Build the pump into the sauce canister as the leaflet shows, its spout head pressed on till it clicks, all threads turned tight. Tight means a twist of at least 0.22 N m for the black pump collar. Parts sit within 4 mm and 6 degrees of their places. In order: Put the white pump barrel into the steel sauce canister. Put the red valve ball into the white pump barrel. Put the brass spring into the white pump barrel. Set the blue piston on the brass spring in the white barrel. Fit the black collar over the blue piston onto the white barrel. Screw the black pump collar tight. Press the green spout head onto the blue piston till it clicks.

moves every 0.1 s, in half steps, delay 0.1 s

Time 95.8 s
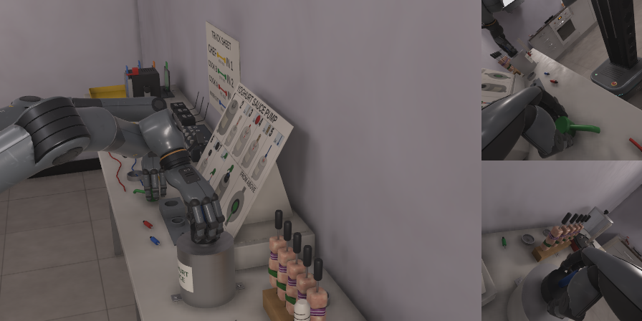C521 R472655555500600500561500421050t517514624i527582625m506580625r485573621e420580496 L427689680500600500485500599026t517476623i525433625m506434625r486441621e357622657

R504500503502454499500i500501500m500502500r500503500
R504500500500416500500t501498500i500502500m500502500r500503500
R503500496500400500500t500492500i501506500m500505500r499509500e496482411 Lt508455478i497531486m500516493
R500500496500396500500i500504500m500505499r499510500
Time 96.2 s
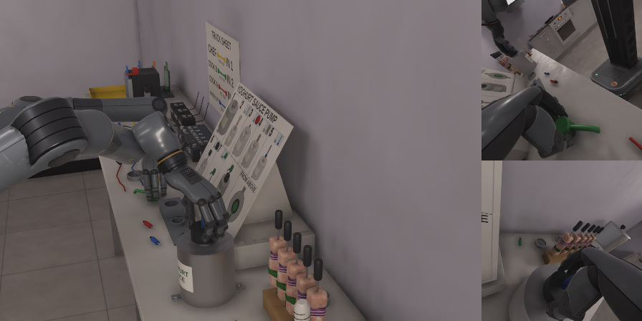C521 R473655556500600500588500453057t518511624i527585625m506583625r485577621e420577483 L427689680500600500485500599026t517476623i525433625m506434625r486441621e357622657

R499500498502394499500t499496500i500501500m500502500
R499500498502394499500t499500500i500498500e490512407
R501500497500396500500t499502500m500499500
R501500497500398500500
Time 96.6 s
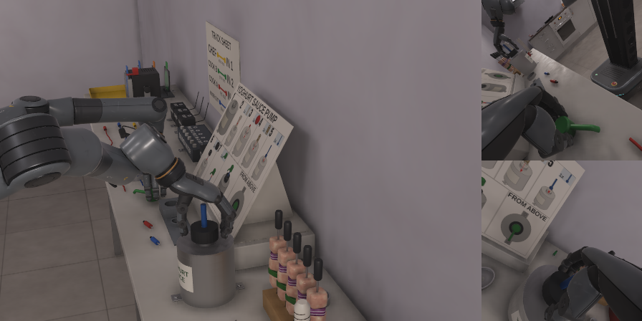C521 R473655555500600499595500530064t517506624i527587625m506586625r484586621e418579464 L427689680500600500485500599026t517476623i525433625m506434625r486441621e357622657

R502500499503410501500e494514460
R504500498503424501500
R503498501502434499500
R500500500500458500500
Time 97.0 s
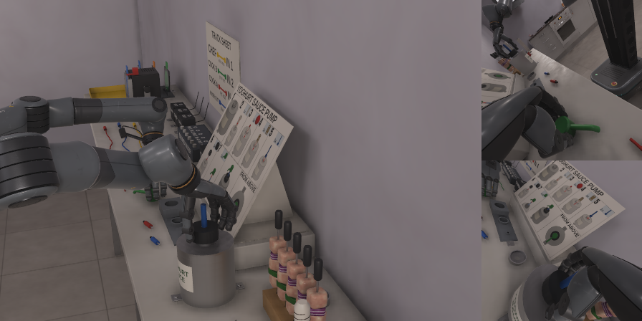C521 R473655555500600500562500578063t517507624i527586625m506586625r484586621e418582459 L427689680500600500485500599026t517476623i525433625m506434625r486441621e357622657

R500500500500484500500
hold
hold
Rt500501500i500498500m500498500r500498500
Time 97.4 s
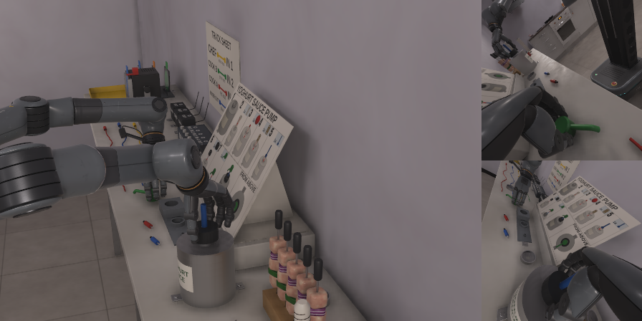C521 R473655555500600500547500589062t517507624i527586625m506586625r484586621e419585458 L427689680500600500485500599026t517476623i525433625m506434625r486441621e357622657

Rt500504500i500495500m500495500r500495500
Rm500495500
Rt500504500i500495500m500495500r500495500
Rt500503500i500495500m500495500r500495500
R500500500500504500500t500504500i500500499m500495500r500495500
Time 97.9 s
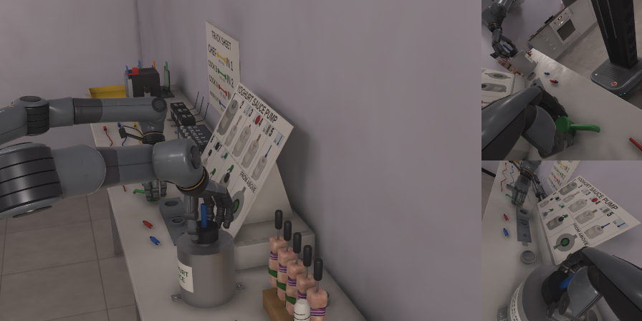C521 R473655555500600500547500588054t517511624i527581625m506580625r484580621e419585458 L427689680500600500485500599026t517476623i525433625m506434625r486441621e357622657

R501500497500530500500t500505500i500497500m500499500r500496500
R501500497500558500500t501518498i499490499m500496499e492480507
R498498501500568500500t502530494i499483498m500492498e502500504
R500498500500562500500t503532493i499481497m500490497 Lt506455479
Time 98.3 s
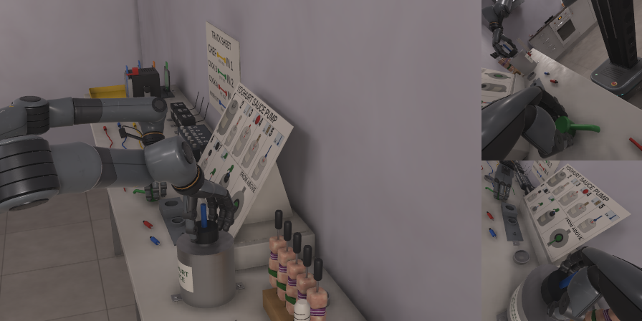C521 R473655555500600500565500576051t516512624i527581625m506580625r485576621e418582459 L427689680500600500485500599026t517476623i525433625m506434625r486441621e357622657

R501498502502554499500t504533492i498479496m500487497r500498500
R501498502500552500500t505533492r500496500
R503498501500550500500
R503498501500550500500
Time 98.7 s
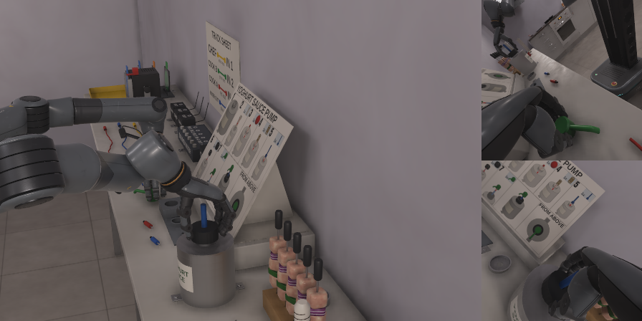C521 R473655555500600500591500542049t515514624i527580625m506579625r485574621e419582462 L427689680500600500485500599026t516476623i525433625m506434625r486441621e357622657

R502498499500550500500
R502498499500550500500e503488542
R502498499500548500500t509533492
R499500498500490500500
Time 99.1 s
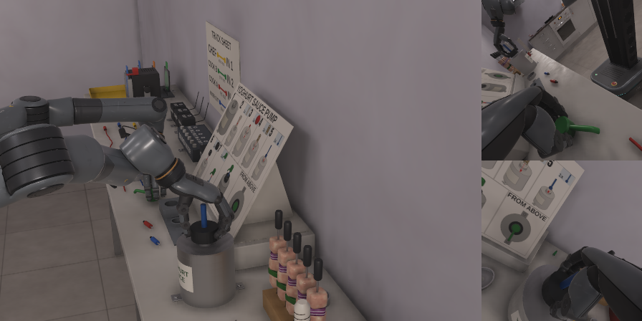C521 R473655555500600500600500502049t510514623i526579625m506579625r485572621e421581472 L427689680500600500485500599026t516476623i525433625m506434625r486441621e357622657

Rt514534492
hold
hold
hold
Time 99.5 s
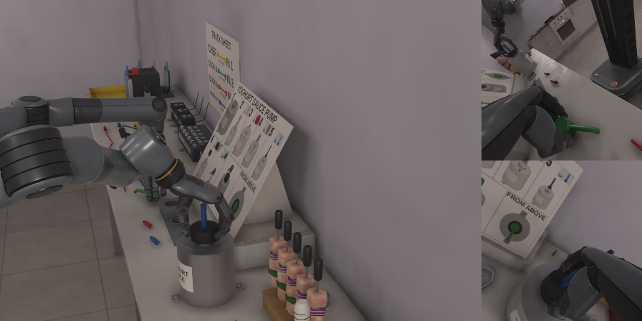C521 R473655554500600500599500511049t516514624i527580625m506578625r485572621e420581468 L428689679500600500485500599026t516476623i525433625m506434625r486441621e357622657

Rt505524496i499485498m500492498 L500476500
R500500504t502507500i500496500m500497500 L501448497500498500500
Rt500499500i500501500m500501500r500501500 L503420489500492500500
R497496504i500502500m500502500r500502500 L508408477500490500500
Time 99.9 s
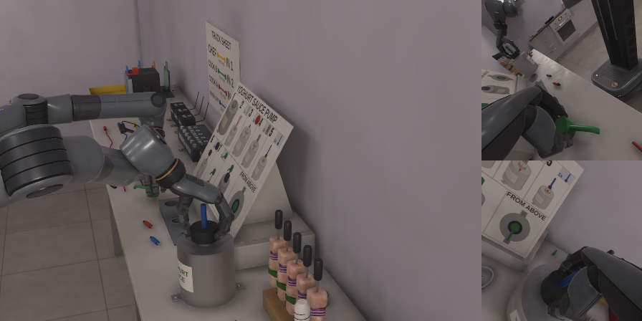C521 R473655555500600500599500511051t515512624i527580625m506579625r485572621e420581468 L428682679500600500484500599026t516476623i525433625m506434625r486441621e354618658

R497476504t501499500i500502500m500502500r500503500 L515404460500488500500t509455479
R498450501t501499500i500502500m500502500r500503500 L524408444500488500500e476454502
R499422498t501494500i501506500m500505500r499508500 L525418434500486500500e483462502
R501406493t501495500r499512500 L527424426499486498500e485472501
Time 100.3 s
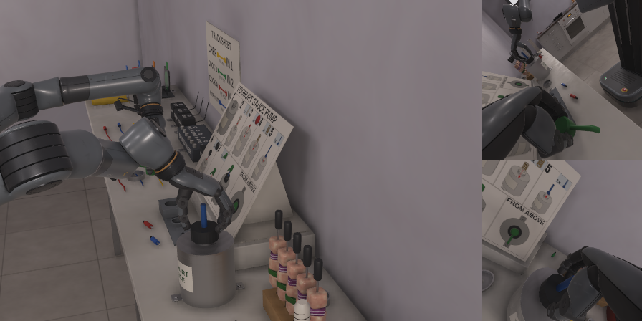C521 R473648555500600500599500511056t516510624i527583625m506582625r485575621e418578467 L432661669500600501475499597026t517476623i525433625m506434625r486441621e348609660

R506408474t501497500i500502500 L529434420497486499500e490474499
R512422448t501500500m500501499 L532440416498486501500e496482497
R520444420t500501500 L534444413500484500500e501486497
R525468404 L536448407499484498500e503486496
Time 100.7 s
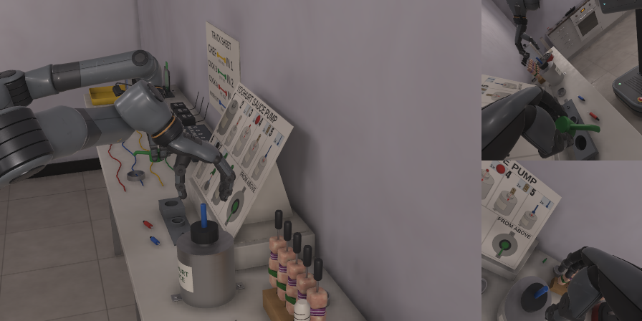C521 R474631550500600500599500511063t517506624i527586625m506586625r484586621e414574462 L437649654499600500466500594026t517476623i525433625m506434625r486441621e347605659

R525486397t500501500 L535454406499484498500e511488496
R525496397 L536458407500484500500e519490494
R524508407 L536462407500484500500e527490492
R522516419 L537464405499484498500e529492491
